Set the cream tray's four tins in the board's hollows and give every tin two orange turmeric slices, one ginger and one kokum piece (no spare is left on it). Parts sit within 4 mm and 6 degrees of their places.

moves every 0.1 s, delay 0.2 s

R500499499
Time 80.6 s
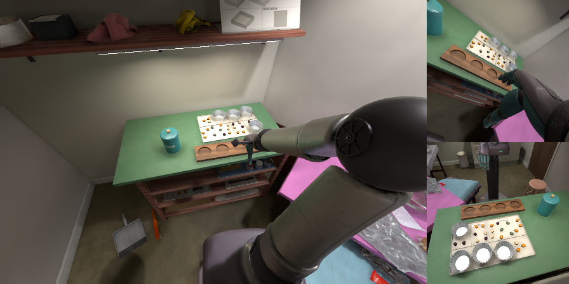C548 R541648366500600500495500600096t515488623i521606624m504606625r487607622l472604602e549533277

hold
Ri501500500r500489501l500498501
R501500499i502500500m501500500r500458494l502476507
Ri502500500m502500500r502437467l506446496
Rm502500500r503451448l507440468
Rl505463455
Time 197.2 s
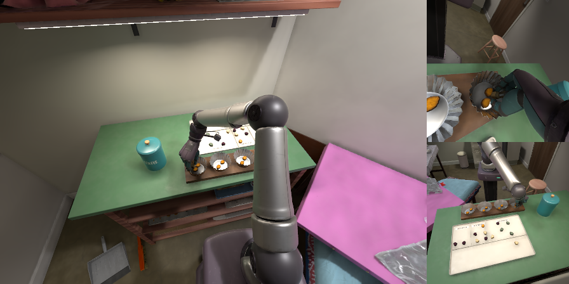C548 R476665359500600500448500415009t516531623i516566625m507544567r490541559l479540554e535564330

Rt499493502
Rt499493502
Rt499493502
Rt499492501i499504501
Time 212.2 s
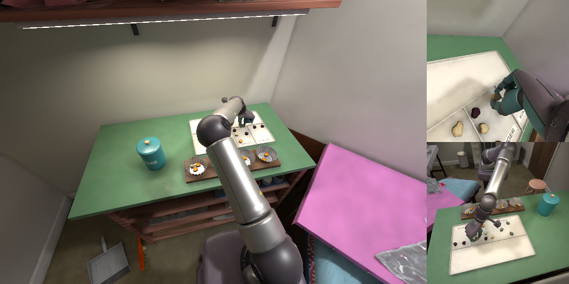C548 R545661430501600500574500567008t515529624i516561625m506544567r490540560l478540554e501579329

R488484425500487500500
R487489419500486500500e497447438
R487492417499486500500
R488494417499486500500
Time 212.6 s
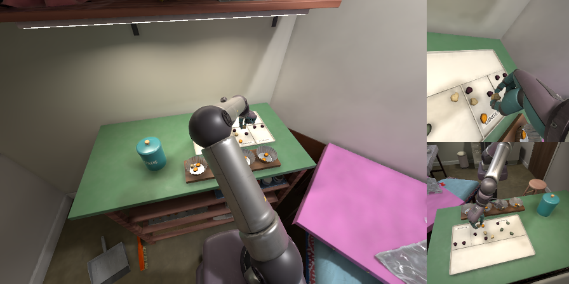C548 R542650413500600501566500575008t515529624i516561625m506544567r490541560l478540554e499561314

R488496419499487500500
R489503428499488500500
R491513442499490501500
R495523461
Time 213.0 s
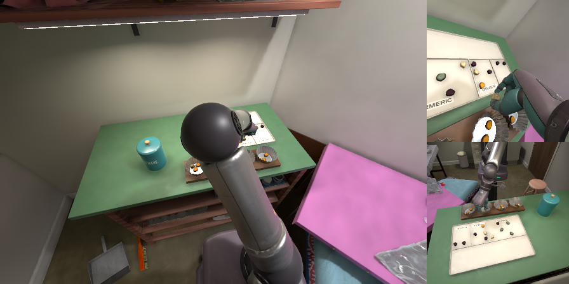C548 R539648390500600501555499583008t515529624i516561625m506544567r490541560l478540554e501546293

R498529479
R500530490
R501528496
R501525498500500500500
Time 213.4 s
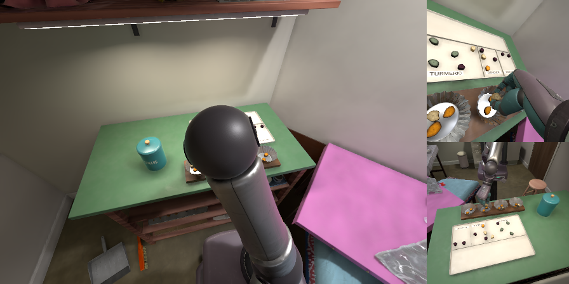C548 R536654372500600500546500589008t515529624i516561625m506544567r490541560l478540554e504541286

R501520499
R501515499
R501510499
R501506499t501503499i500497499
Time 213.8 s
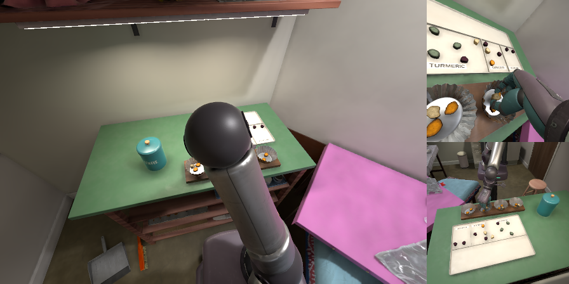C548 R536662371500600500546500589008t515529624i516561625m506544567r490541560l478540554e503544292

Rt500501500i500501500
Rt500498500i500503500
Rt500495500i500504500
hold
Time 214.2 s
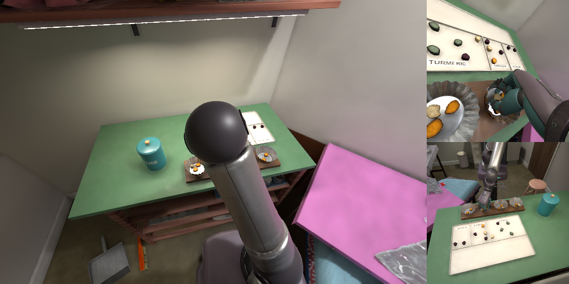C548 R536665371500600500546500589008t516529624i516561625m506544567r490541560l478540554e503545294

R501500499t500499500i500503500m500500502r500500502l500500502
Ri499502500m500500505r500499504
Ri499502500m500500505r500499505
Rm500500505r500499503l500500502
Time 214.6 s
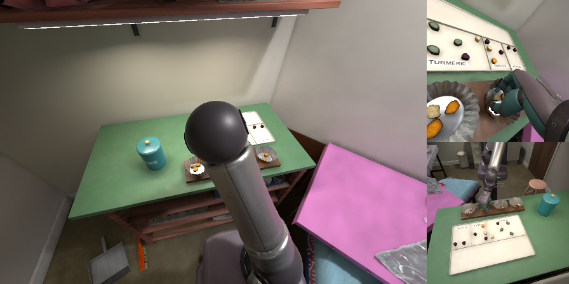C548 R536665371500600500546500589014t515525624i516565625m506544567r490541560l478540554e503545294

Rm500500502r500500502
Rm500500502l500500502
Rl501499502
Rl501499502
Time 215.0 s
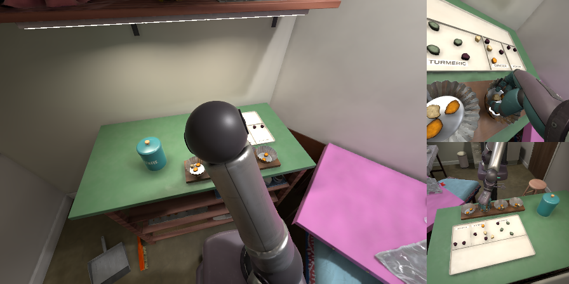C548 R536665371500600500546500589014t515526624i515568625m507543573r490540565l478540558e503546295

Rr500500501
R501497499
R501487499
R501475500500499500500t500498500i500502500
R500463504500496500500
R498459510500492500500
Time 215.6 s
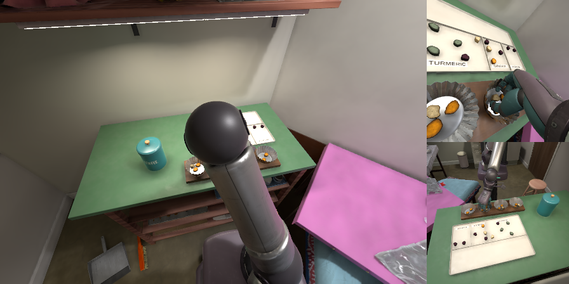C548 R536663371500600500546500589014t515526624i515568625m507543574r490540566l479539560e503545294

R496465520500484500500
R494476530500477500500
R494486536500473500500e555492519
R493493539501471500500e555498526
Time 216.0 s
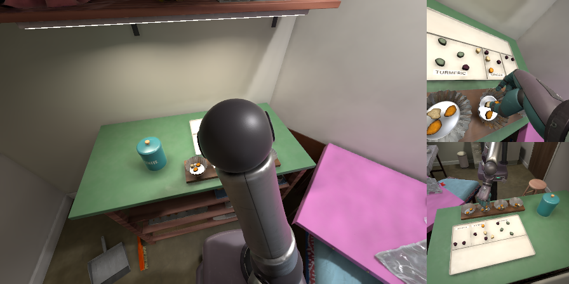C548 R534652376500600500536500593017t515524624i515569625m507543574r490540566l479539560e509540287

R492498541501470500500e554504531
R491500543501468501500e557509536
R491501546501466501500e560516539
R490501549501464501500
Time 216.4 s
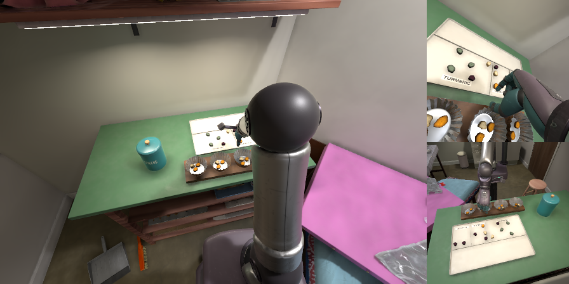C548 R532650387501600499508501600017t515524624i515569625m507543574r490540566l479539560e526538295

R490502550501463501500
R490503550501462502500
R490505549501463502500
R491508546500465502500
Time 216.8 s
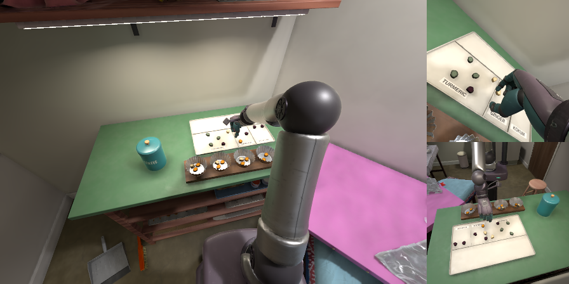C548 R528651404501600499465501594017t515524624i515569625m507543574r490540566l479539560e543544307

R492512541500469501500
R494517531500476501500
R496518521501483501500
R498513511
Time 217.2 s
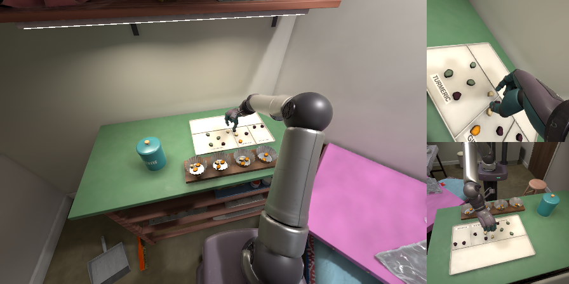C548 R525654419500600499432501574017t515524624i515569625m507543574r490540566l479539560e554558322

hold
hold
hold
hold
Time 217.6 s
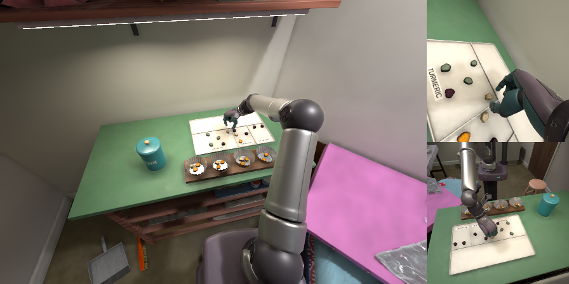C548 R524658423500600500424500566017t515524624i515569625m507543574r490540566l479539560e557567329

hold
hold
R499500499
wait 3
R498507501
R497514502
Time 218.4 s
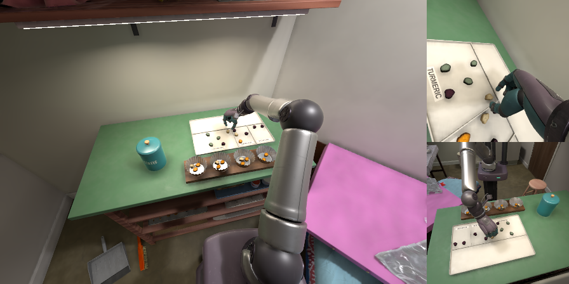C548 R524658423500600500424500566017t515524624i515569625m507543574r490540566l479539560e557567329

R496520503
R496522502
R497519501
R499516500t500506500i500495500
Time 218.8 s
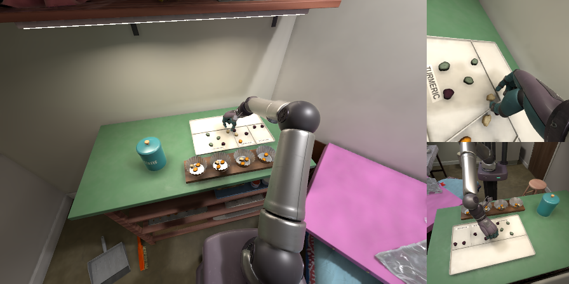C548 R523663424500600500425500566017t515524624i515569625m507543574r490540566l479539560e557569331

R500511500
R500508499i500495500
Rt499504500i500495500
Rt500499500i500497500
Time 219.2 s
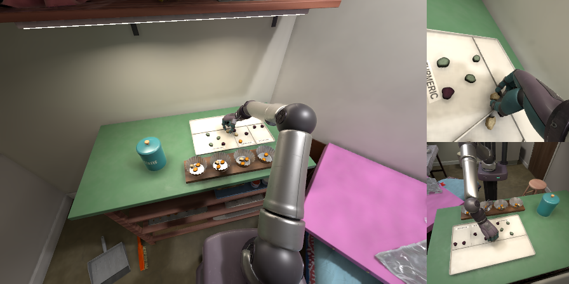C548 R522668424500600500424500566010t515529624i515565625m507543574r490540566l479539560e557572333

Rt500503499i500496499m500500499r500500499l500500499
Rt501506498i501495498m500500497r500500497l500500497
Rt501508498i501494498
Rm500500497r500500497l501500497
R501493499t500506499m500500497r500500497
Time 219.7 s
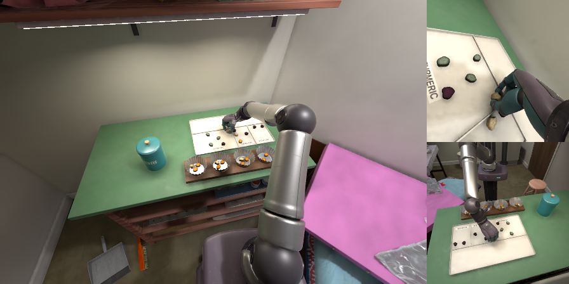C548 R522669424499600500425499566008t515530624i515564625m507543573r491540565l479539558e557573333

R501480499m500500497l500501498
R502465496500502499500m500500497r499501498
R504454490500505499500
R510450478500512500500
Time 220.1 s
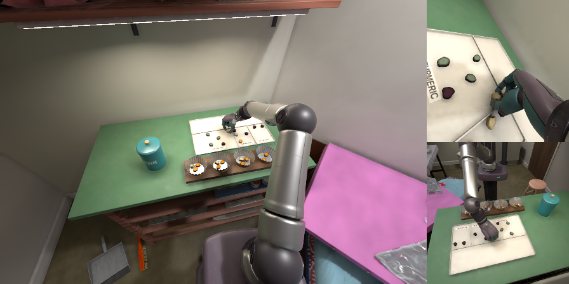C548 R522667424499600500425500566008t515530624i515564625m507544569r491540561l479540555e557572332

R518452463500521500500r500501498l500500499
R526459450500529500500
R530466442500535500500
R534473440500538500500
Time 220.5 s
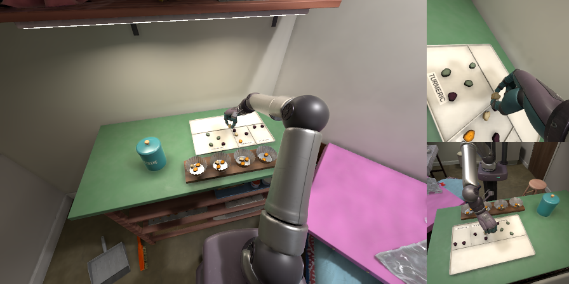C548 R525652419500600500432500574008t515530624i515564625m507544567r490541560l478540554e556559323

R536478441500539500500
R537482444500539500500
R538487448500539500500
R540492453500539500500
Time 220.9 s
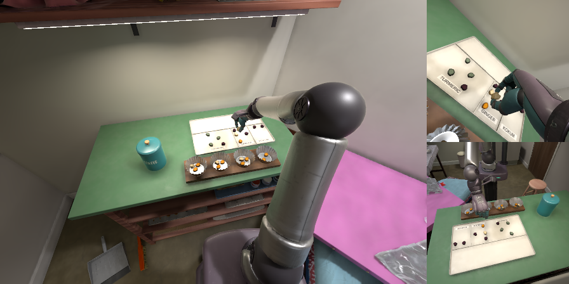C548 R535643401500600500467500594008t515530624i515564625m507544567r490541559l478540554e549542302

R542499458500539500500
R544507466500539500500
R545516474499538500500
R541524483500533500500
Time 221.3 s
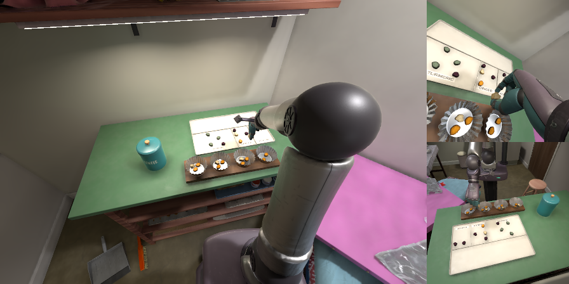C548 R548640385500600500510500599008t515530624i515564625m507544567r490541559l478540554e537535288

R533533490500525499500
R523538494500516499500
R513538497500509499500
R506535498
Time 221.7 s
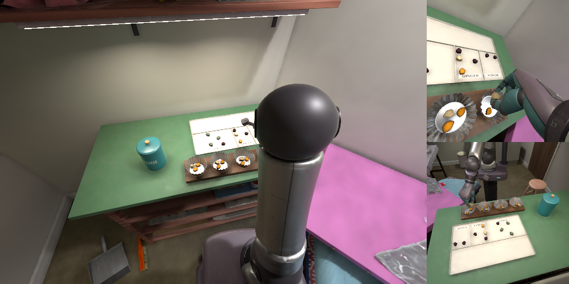C548 R561647378499600500546500589008t515530624i515564625m507544567r490541559l478540554e527537291

R502530498
R501525499
R501520499
R500516499
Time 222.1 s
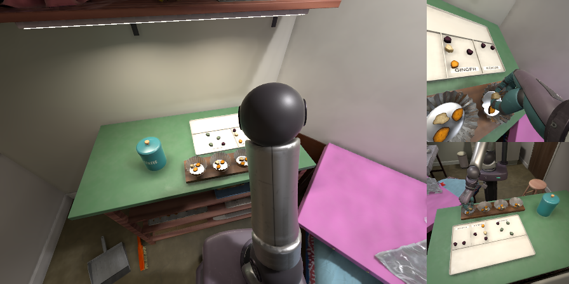C548 R564658378500600500553500585008t515530624i515564625m507544567r490541559l478540554e524541300

R500511499
Rt500503499i500497499
R501503499t501500500i500499500
Rt500498500i500502500
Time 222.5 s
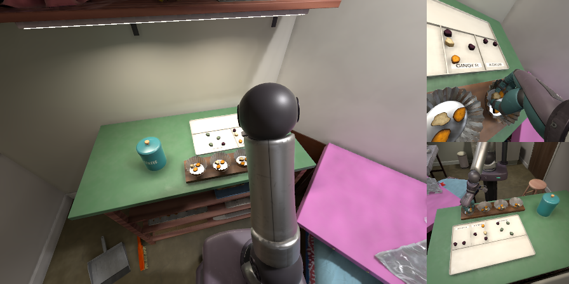C548 R564664378500600500553500585008t515530624i515564625m507544567r490541559l478540554e524544305

Rt500497500i500503500
hold
Rt500498500i500501500m500500501r500500501l500500501
Rm500499503r500499504l501499502
